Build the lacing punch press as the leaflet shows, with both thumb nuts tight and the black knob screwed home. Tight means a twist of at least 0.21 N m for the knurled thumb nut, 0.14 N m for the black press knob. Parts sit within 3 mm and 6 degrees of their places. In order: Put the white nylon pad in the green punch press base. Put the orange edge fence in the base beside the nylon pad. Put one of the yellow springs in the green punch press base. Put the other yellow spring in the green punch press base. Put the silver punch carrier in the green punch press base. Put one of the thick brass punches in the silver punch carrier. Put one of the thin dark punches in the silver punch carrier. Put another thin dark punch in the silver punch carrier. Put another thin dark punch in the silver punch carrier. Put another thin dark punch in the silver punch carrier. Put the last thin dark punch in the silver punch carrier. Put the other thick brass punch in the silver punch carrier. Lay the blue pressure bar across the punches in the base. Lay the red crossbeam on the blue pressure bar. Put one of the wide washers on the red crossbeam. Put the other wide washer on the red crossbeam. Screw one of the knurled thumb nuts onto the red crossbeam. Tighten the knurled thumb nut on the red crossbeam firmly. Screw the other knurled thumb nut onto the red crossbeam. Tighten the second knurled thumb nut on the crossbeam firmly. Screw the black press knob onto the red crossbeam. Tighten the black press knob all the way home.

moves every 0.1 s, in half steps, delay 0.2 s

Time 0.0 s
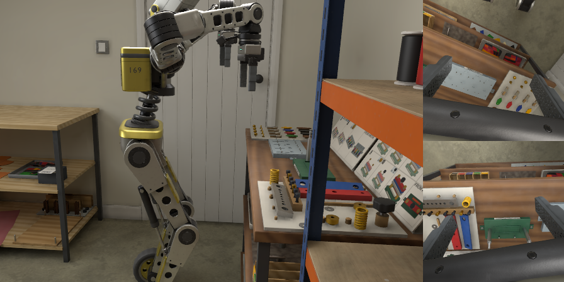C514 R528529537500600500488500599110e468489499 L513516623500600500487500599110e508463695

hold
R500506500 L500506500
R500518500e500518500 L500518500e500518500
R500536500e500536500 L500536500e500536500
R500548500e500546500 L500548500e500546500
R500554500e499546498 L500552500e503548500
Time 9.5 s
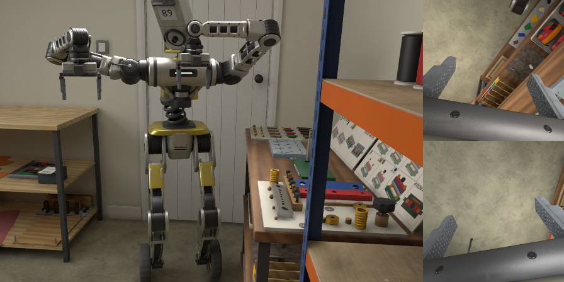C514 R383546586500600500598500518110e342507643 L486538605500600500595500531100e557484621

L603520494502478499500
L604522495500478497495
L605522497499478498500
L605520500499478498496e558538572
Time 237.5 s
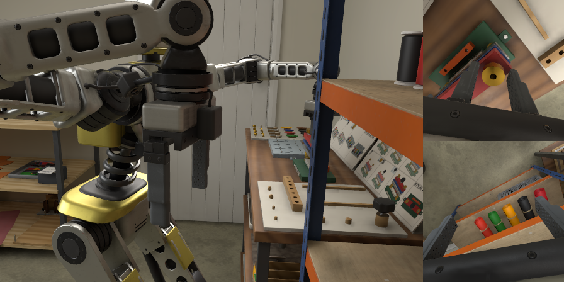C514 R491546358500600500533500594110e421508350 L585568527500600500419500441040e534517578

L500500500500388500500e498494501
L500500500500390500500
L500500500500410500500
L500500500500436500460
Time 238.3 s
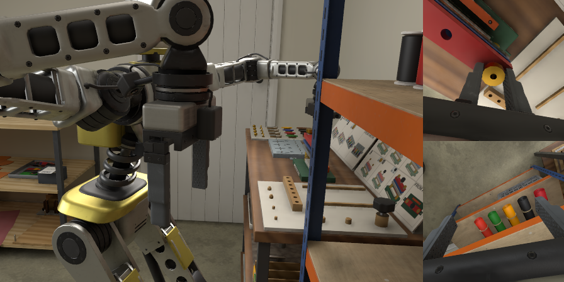C514 R491546358500600500533500594110e420506351 L585568527500600500540500408028e534516578

L499500498500524500500
L499500498500550500500
L499500498500578500500
L499500498500602500500
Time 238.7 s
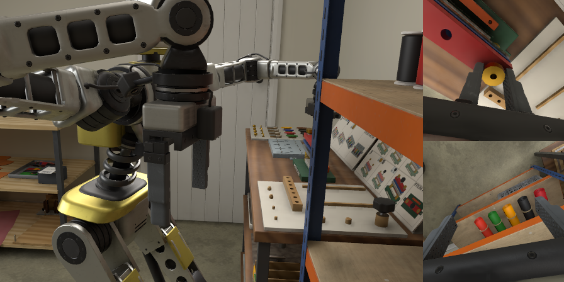C514 R491546358500600500533500594110e420506351 L585568527500600500538500407028e534516578

L499500498500614500500e497496502
L500500500500614500500
L500500500500614500500
L500500500500614500500
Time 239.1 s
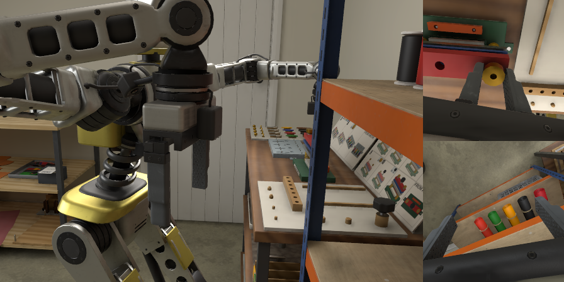C514 R491546358500600500533500594110e420506351 L585568527500600500467500406028e534516578

L500500500500614500500
L500500500500612500500
L500500500500612500500e498498501
L500500500500614500500
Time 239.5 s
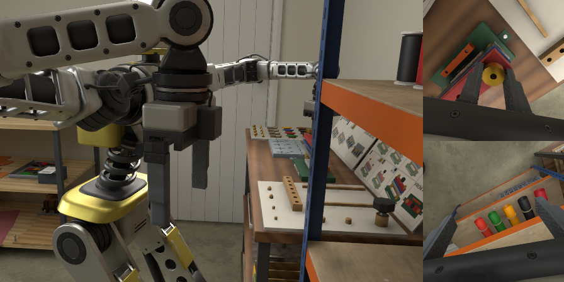C514 R491546358500600500533500594110e420507351 L585568527500600500408500462028e534517578

L500500500500614500500
L500500500500614500500
L500500500502612499500e498498501
L500500500502608499500
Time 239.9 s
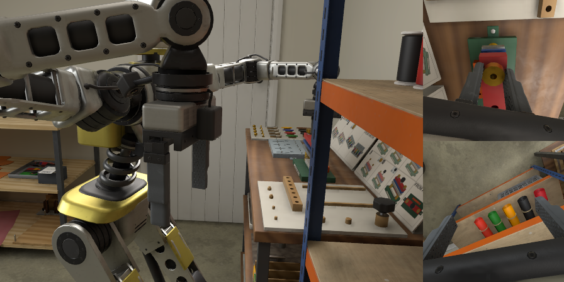C514 R491546358500600500533500594110e420507351 L585568527500600500406500533028e534517578

L500500500500590500500
L500500500500566500500
L500500500500538500500
hold
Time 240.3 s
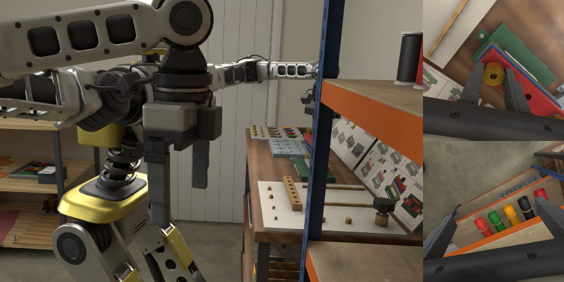C514 R491546358500600500533500594110e420507351 L585568527500600500464500593027e534517578

hold
hold
L500500500500502500515
hold
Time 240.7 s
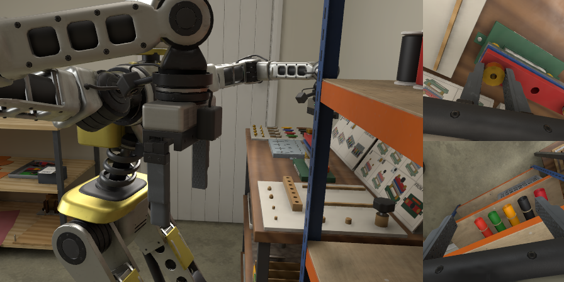C514 R491546358500600500533500594110e420507351 L585568527500600500479500598027e534517578

hold
hold
L500490500500498500500
L499472498500496500500
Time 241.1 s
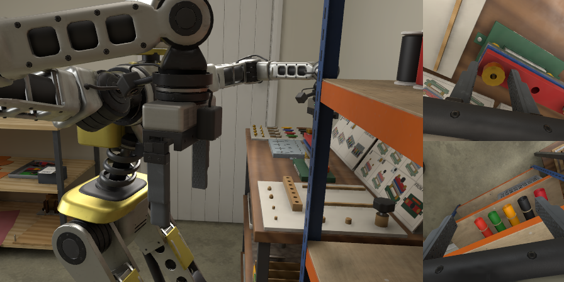C514 R491546358500600500533500594110e420507351 L585568527500600500480500598042e534517578

L502460486500480500500
L506462467500456500500e520478479
L511476443500436500503e534474462
L515500424500428500500
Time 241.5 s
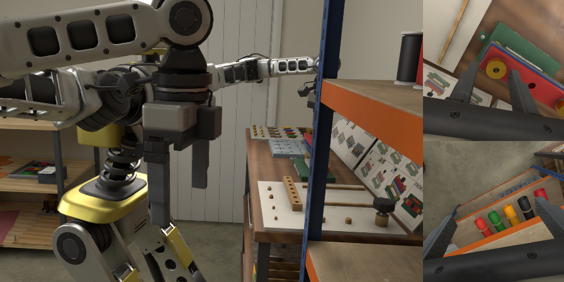C514 R491546358500600500533500594110e420507351 L585562525500600500470500595042e535516578

L517518413500426500505
L517524410498424501500
L515522409498424501500
L515522409500426500500
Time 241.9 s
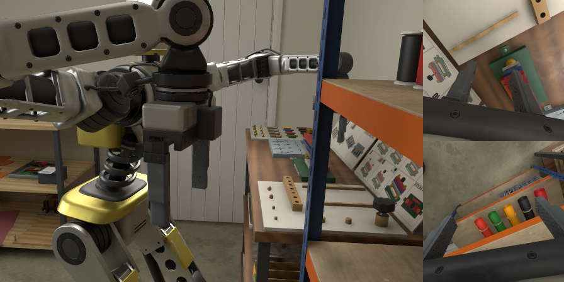C514 R491546358500600500533500594110e420507351 L588563508500600500426500567047e543512567

L517522410500426500504
L517522410499426498500e534496420
L517522410499426498500e529496419
L516522411499426498500e525500414
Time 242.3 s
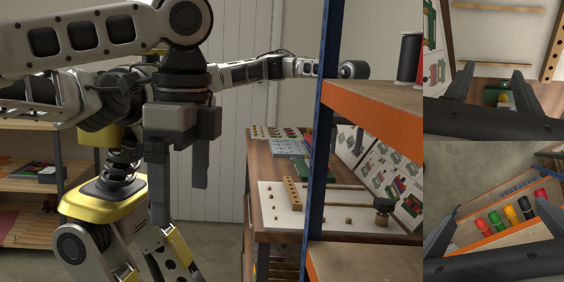C514 R491546358500600500533500594110e420507351 L592568489499600500402499517051e553512552

L517522410500424500504
L517520410500424500500
L516522408499426498500
L516522411499426498500
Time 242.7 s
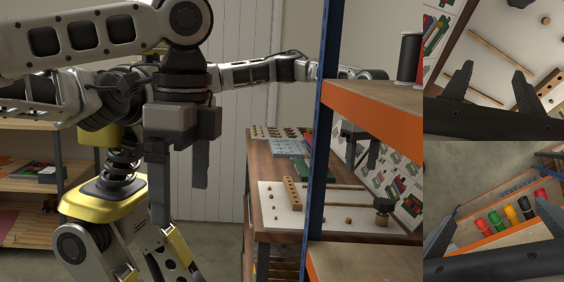C514 R491546358500600500533500594110e420507351 L595572469499600501407499463055e558512533

L515520416499430498504
L513520428499438498500
L510522449500456500500
L506526477500476500500
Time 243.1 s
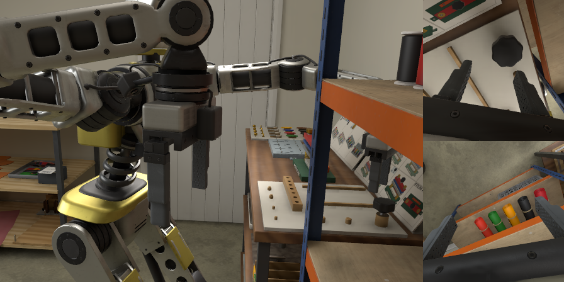C514 R491546358500600500533500594110e420507351 L598577451499600500439500421059e558515512

L503530493
L500530500499498498500
L500522500
L501512502
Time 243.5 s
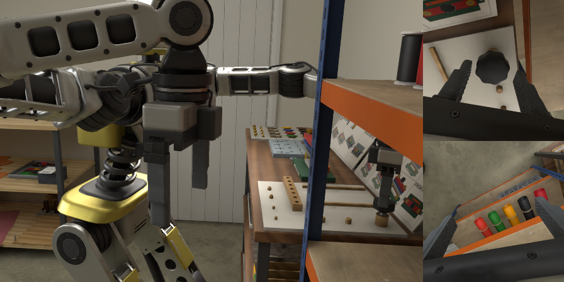C514 R491546358500600500533500594110e420507351 L599583446499600500452500412059e557519503

hold
hold
hold
L500498500500500500460
L500498500500500500460
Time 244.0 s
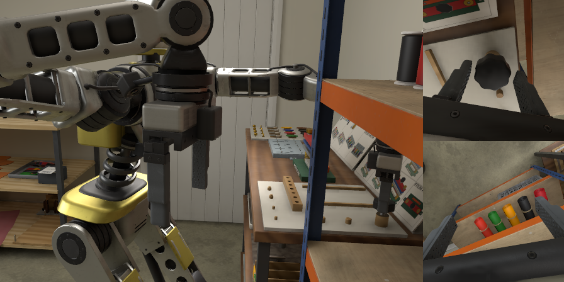C514 R491546358500600500533500594110e420507351 L599585446500600500453500412059e557521503

L500500500500500500460
L500500500500500500490
L500490500500500500490
L500474500500500500490
L500458500500498500500
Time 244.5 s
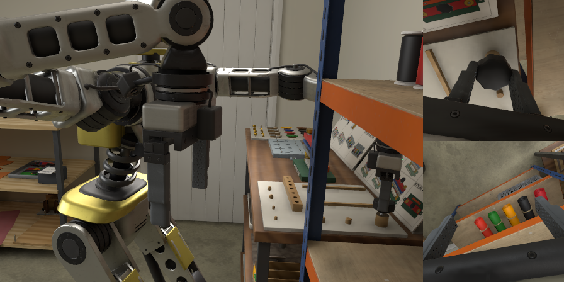C514 R491546358500600500533500594110e420507351 L599585446500600500453500412044e557521503

L498448501500492500500
L497442517500476500500
L495442542500454500500
L492450569500438500500
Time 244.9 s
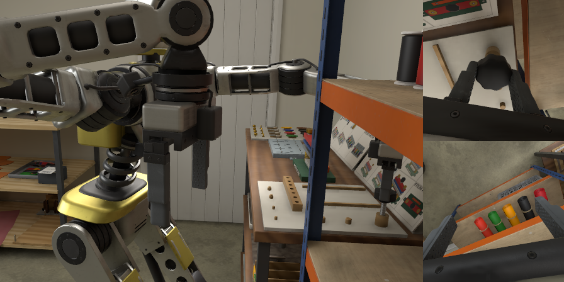C514 R491546358500600500533500594110e420507351 L599577446500600500455500411044e557517504

L489462588501432502500
L486470598501428502500
L485472601501426502500e486468602
L486472602500428500500
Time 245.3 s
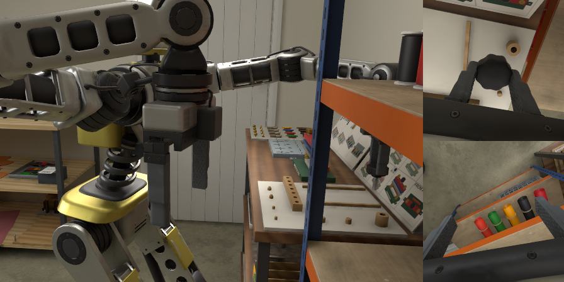C514 R491547358500600500533500594110e420507351 L598567459500600500494500400044e558509519

L488472601500428500500
L488472601500426503500
L488472601500426503500
L486472602501428502500
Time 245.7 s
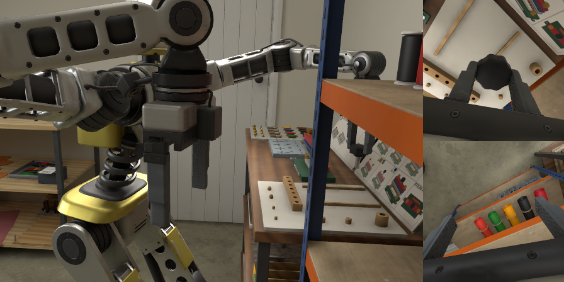C514 R491546358500600500533500594110e420507351 L595561481501600500547499412044e554504541

L486472602501428502500
L488472601501428502500
L488472601501428502500
L488472601500426500500
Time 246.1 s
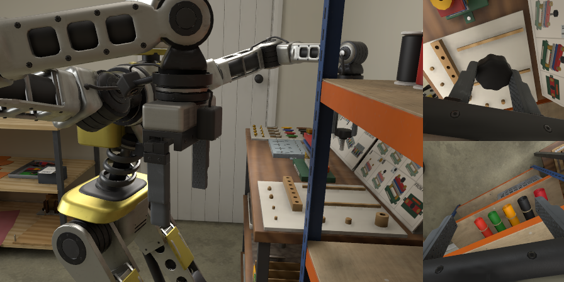C514 R491546358500600500533500594110e420507351 L592554503500600500586500449044e547502559

L487472600500426500500e452508558
L487474600501428502500e454508549
L488476598501428502500e458514544
L490492587503430500500e463522538
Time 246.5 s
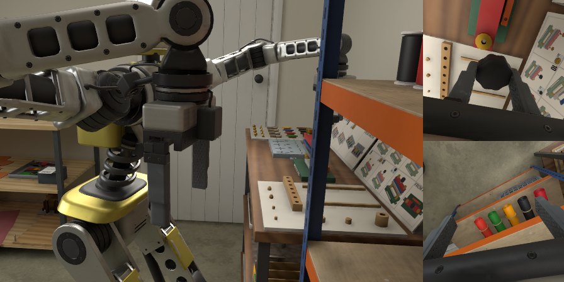C514 R491546358500600500533500594110e420507351 L590549524500600499600500501044e537504573

L491518567502434499500e470524531
L495538542500446500500
L498542518500466500500
L499532506501484502500
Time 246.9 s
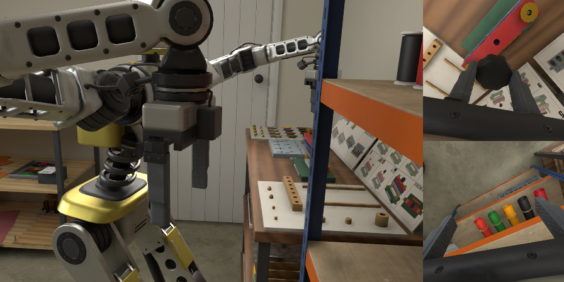C514 R491546358500600500533500594110e420507351 L587547543500600500586500551044e528509581

hold
hold
hold
L499510498499500498500
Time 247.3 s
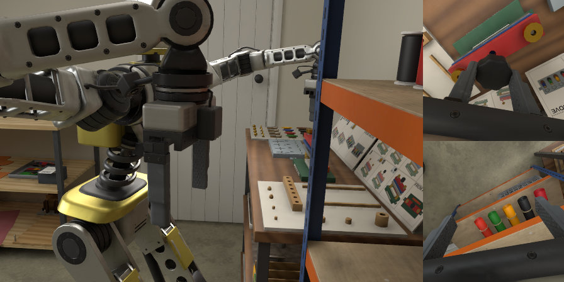C514 R491546358500600500533500594110e420507351 L587554545499600500577500564044e527511583

L496518498
L497522500
L500518500
L500516500
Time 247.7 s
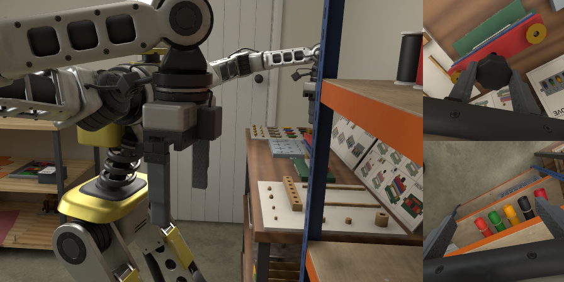C514 R491546358500600500533500594110e420507351 L586556545500600500577500564044e526512584

L498512501
L499508498
hold
hold
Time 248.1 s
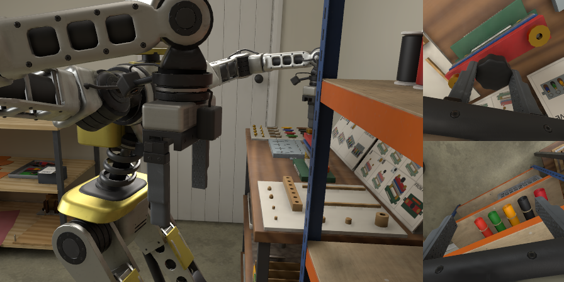C514 R491546358500600500533500594110e420507351 L586559545501600500577499564044e526513584

L500504500500524500500
L499504498500552500500
L499504498500584500500
L499504498500608500500
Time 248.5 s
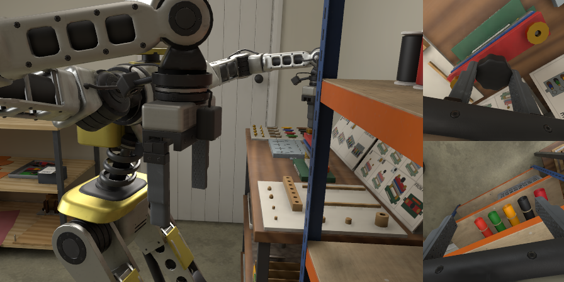C514 R491547358500600500533500594110e420507351 L586559545501600500584499555044e526513584

L499504498500620500500
L499504498500624500500e502498499
L499504498500624500500
L499504498500622500500
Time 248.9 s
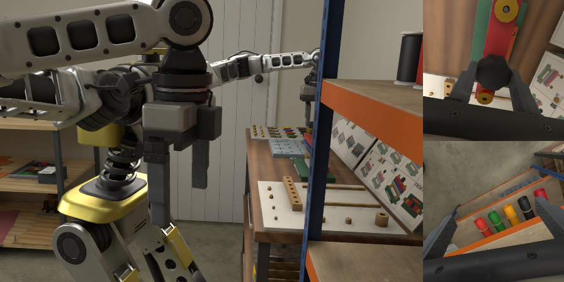C514 R491546358500600500533500594110e420507351 L586559545500600499598500480044e526514584

L499506498500622500500
L500506500500622500500e498500501
L498506501500622500500
L500506500500624500500
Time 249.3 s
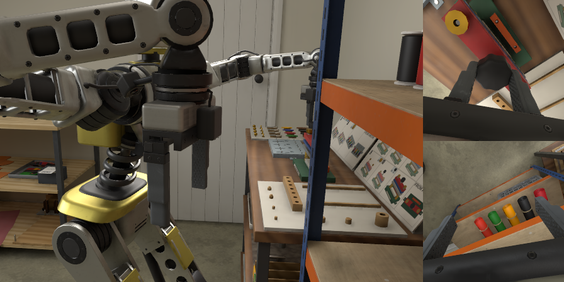C514 R491546358500600500533500594110e420506351 L586560545500600499546500411044e526514584

L500506500500624500500
L500506500500622500500e497496500
L500506500500622500500
L500506500500622500500
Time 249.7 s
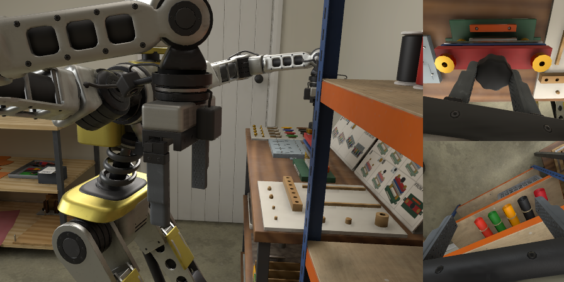C514 R491546358500600500533500594110e420506351 L586560545499600500459499409044e526515584

L500506500500624500500
L500506500502624499500
L500506500502622499500
L500506500500622500500e498498501
